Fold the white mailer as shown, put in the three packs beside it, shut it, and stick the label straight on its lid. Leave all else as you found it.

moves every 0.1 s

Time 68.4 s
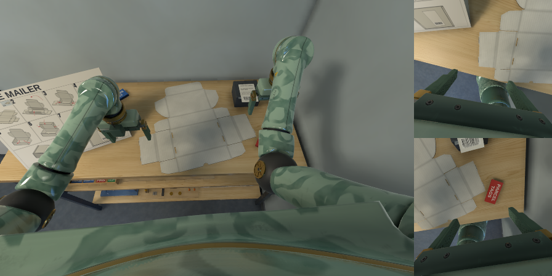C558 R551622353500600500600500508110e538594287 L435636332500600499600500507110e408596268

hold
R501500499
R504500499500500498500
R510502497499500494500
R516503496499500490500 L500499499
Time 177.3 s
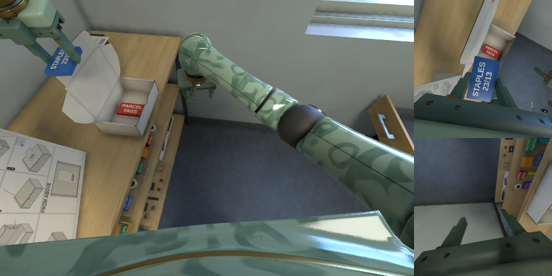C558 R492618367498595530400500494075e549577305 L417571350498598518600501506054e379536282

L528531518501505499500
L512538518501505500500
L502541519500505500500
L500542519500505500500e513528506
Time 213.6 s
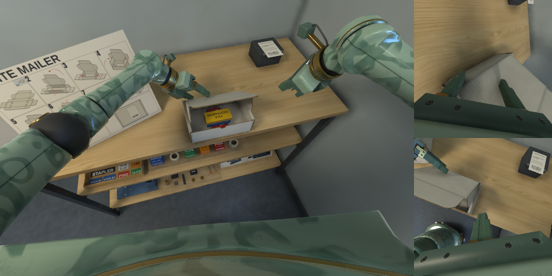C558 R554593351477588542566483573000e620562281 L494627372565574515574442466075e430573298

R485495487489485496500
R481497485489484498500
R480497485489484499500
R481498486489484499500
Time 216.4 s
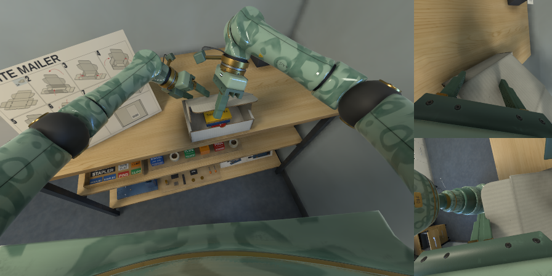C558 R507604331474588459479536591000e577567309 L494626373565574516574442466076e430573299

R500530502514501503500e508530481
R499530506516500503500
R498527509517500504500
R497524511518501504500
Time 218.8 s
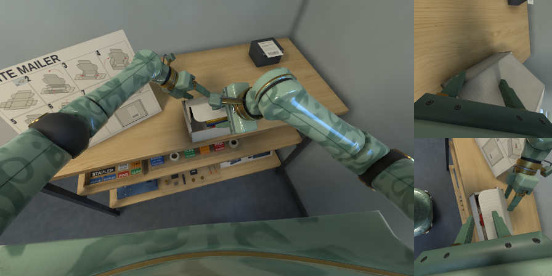C558 R506602333455580539480448583050e593589285 L494626372565574515574442466075e430573298

R494489524503499501500e489498510
R493489524503499501500
R494491522504499501500
R496502515504500501500
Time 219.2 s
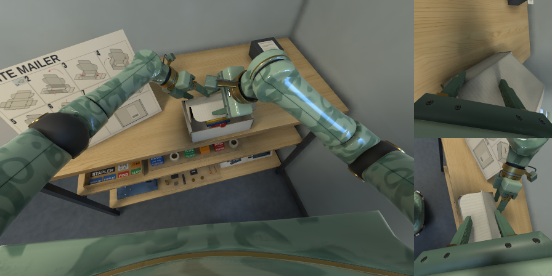C558 R504599342454578543480444580050e588587290 L494626372565574515574442466075e430573298

R498514507504500501500
R500521502504500501500
R500524502505500501500
R499525505
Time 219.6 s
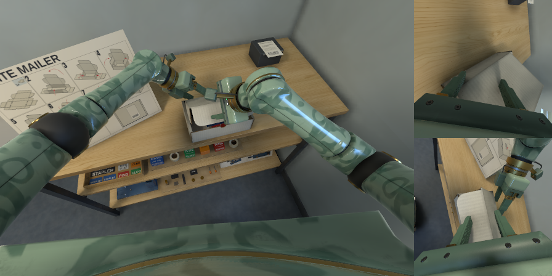C558 R503608344453575547481439577050e588591285 L494626372565574515574442466075e430573299

R498524509
R497521514499501499500
R496518517495501499500
R497518513490500497500
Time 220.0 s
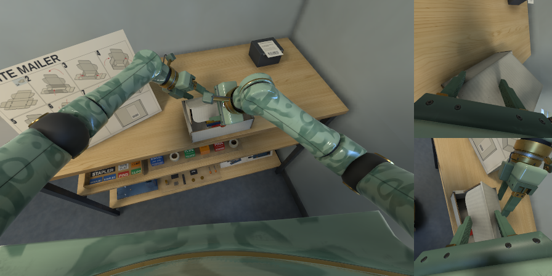C558 R502616349454577543481443580051e586593285 L494626372565574516574442466075e430573299

R498519507485500496500
R499518501483500495497
R500514499483500496500
R500508499488500497500
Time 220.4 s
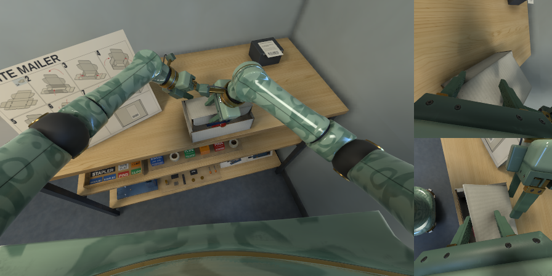C558 R502622350458587525478463590049e581589291 L494626372565574516574442466075e430573299

hold
R500502499
hold
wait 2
R501502497498500499539 L495493506500499500500
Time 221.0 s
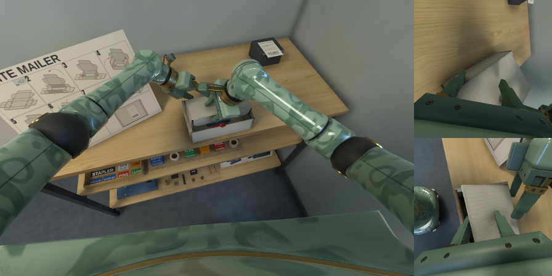C558 R502622350459588524477465591049e580588292 L494626372565574515574442466075e430573299

R501503494497500499500 L488486511499499501500
R502504493496500499500 L476476507499499504500
R501502493496500499500 L468470499499499506500e468484501
R501501493496500499500 L464469494499498508500
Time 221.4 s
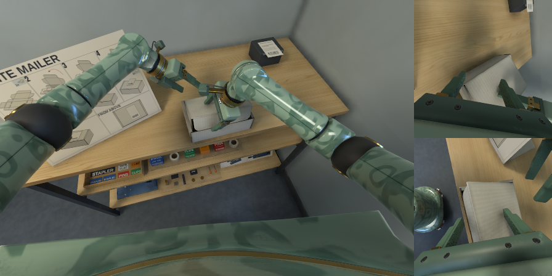C558 R502623347460590519477470593088e580588292 L484616375560578516578446468075e424568300

R501503492497500499500 L468473491499496508500
R502510492 L477483489501492509500
R502517492e500510491 L485491488502488509500
R502520493e498511490 L489496486503486508500
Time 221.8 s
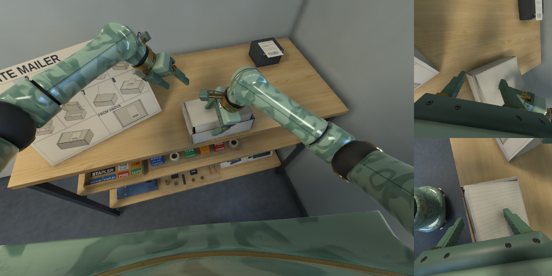C558 R503627345460590518477471593088e581590291 L475610370547585524588457478075e410564297

R501520495 L489496485504485508500
R501513497 L488496485504485508500
R500505498 L488496485504485508500
R500494499 L489496485504485508500
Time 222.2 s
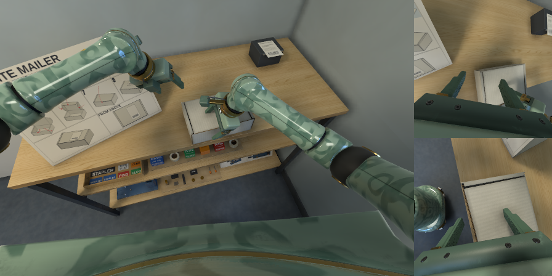C558 R503631344460590518477471593088e581592288 L470609364530587538595469496075e401563294

R500485500 L489496485504485508500
R500478501 L489495485503485509500
R500478502 L488495486503486508500
R500487501 L493497491502491505500
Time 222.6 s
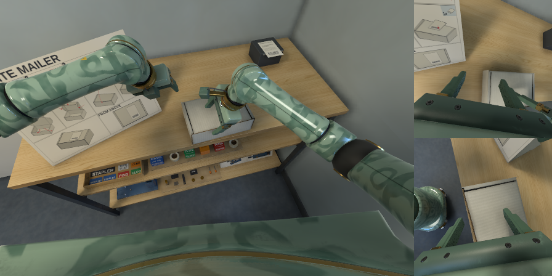C558 R503623345461590518477472593088e581589291 L465607358512587547597480514075e399561293

L497499496
hold
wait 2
R500499499
L501500500
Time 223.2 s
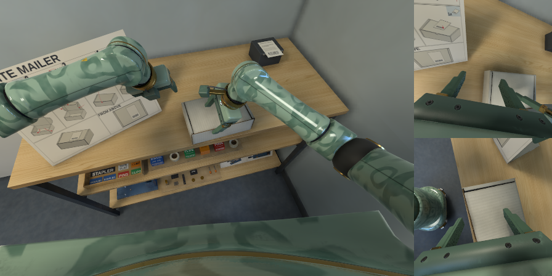C558 R503623344461590517477472593088e581589292 L465607358510587547597480515075e399561293

hold
L501500499
hold
hold
R519496503507501501500 L500495476496506503500
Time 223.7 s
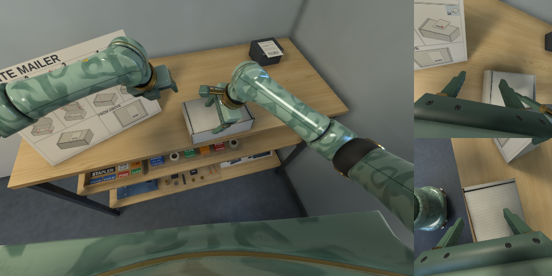C558 R503623344461590517477472593088e581589292 L465607358510587547597480515075e399561293

R538493506514501503500 L499490453492512506500
R549491506518501503500 L499487441491515508500
R548491505518501503500 L499488440490516508500
R547492506518502503500e541498463 L497489441489516508500
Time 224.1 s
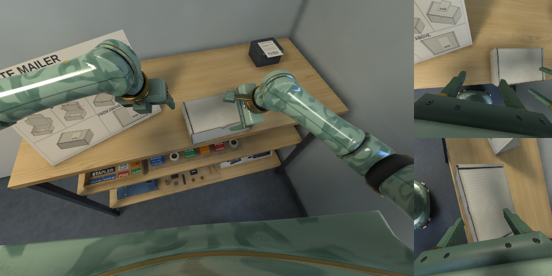C558 R520620347457582537480451585088e598589281 L465602337510593535599490498075e392556291

R547492507517502503500e539495462 L496488441489515508500
R547491506517502503500 L497488440489515508500
R547490506518502503500 L498488444489514507500
R547490506518501503500 L498492464493509505500
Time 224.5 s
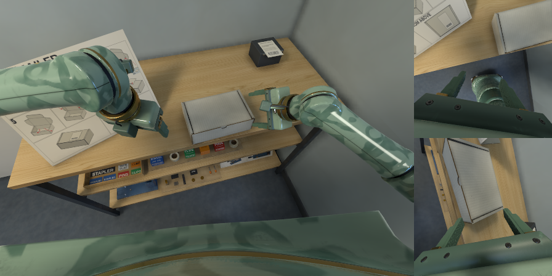C558 R540616349456569558485431571088e614585265 L463597313506598520597499477075e389548290

R544490506517501503500 L498497485
R528493504511501502500
hold
hold
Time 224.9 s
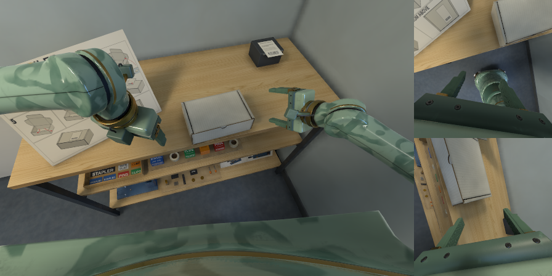C558 R552613351454557568488420559088e622579256 L463596310505598517597500475075e389546290

hold
hold
hold
B501499501
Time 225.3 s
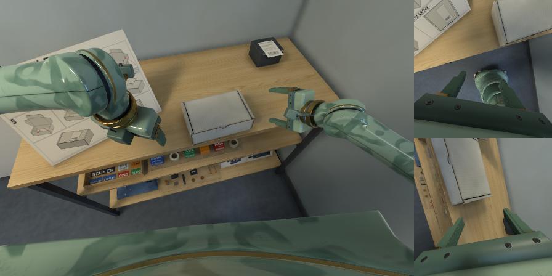C558 R552613351455557568488420559088e622579256 L463597310504598517597500475075e389546290

B505497503
B510495507
B515492511
B519489515
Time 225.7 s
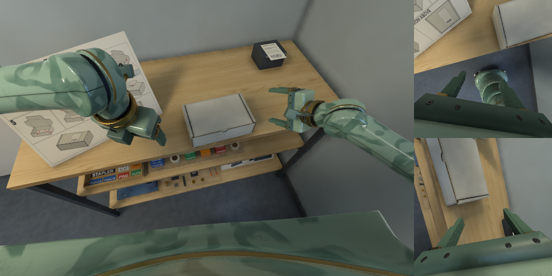C558 R552613351455557568488420559088e621579254 L463597310505598517597500475075e389546290

B523486518
B527485520
B529484521
B530483522
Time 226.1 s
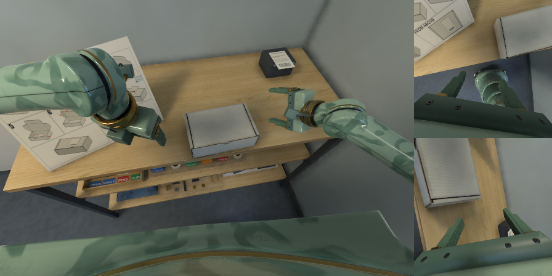C558 R552614351455557568488420559088e621579253 L463597309504598517597500475075e389546290

B530483522
B529484521
B527485520
B524486518
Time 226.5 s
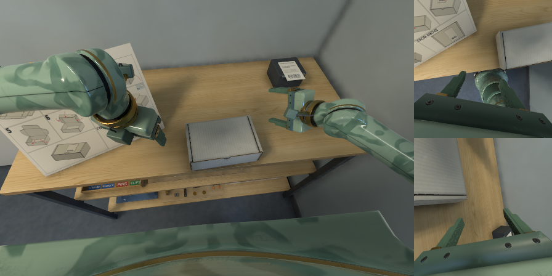C558 R552614351455557568488420559088e621579254 L463597309504598517597500475075e389546290

B520488515
B516491512
B511494508
B506497504
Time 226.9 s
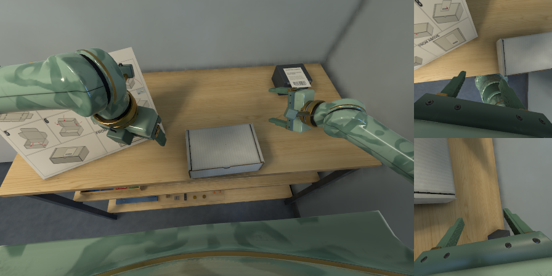C558 R552614351455557568488420559088e621579255 L463597309504598517597500475075e389546290

hold
hold
hold
hold
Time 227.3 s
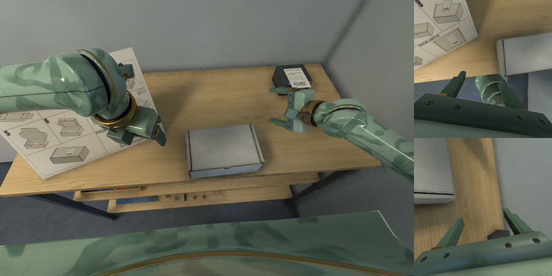C558 R552613351455557568488420559088e622579256 L463596310504598517597500475075e389546291

R503500501501500500460
R520500508507501501460
R538501515514501502460
R548501519517501503481
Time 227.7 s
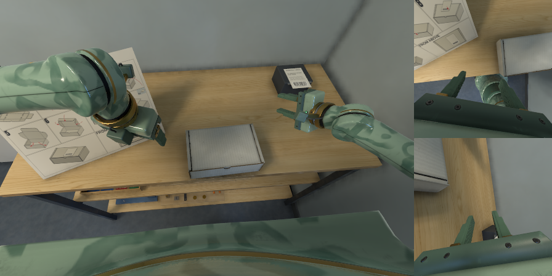C558 R562614355454547575490413548030e624576253 L463597310505598517597500475075e389546291

R549501519518502504500
R549501520518502504500
R549501519518502503500
R550499520518502503500
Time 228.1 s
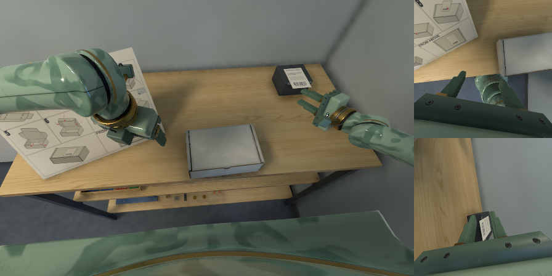C558 R583615363455525586495403525030e629568254 L463597310505598517597500475075e389546290

R549500519518502504500
R549500520518502504500
R546501518516502504500
R529500511510502502500
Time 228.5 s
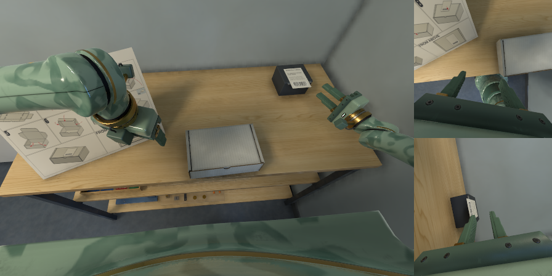C558 R603615370456502590499400502030e625572261 L463597309504598517597500475075e389546290

R510499504504501501500
R501499500
hold
hold
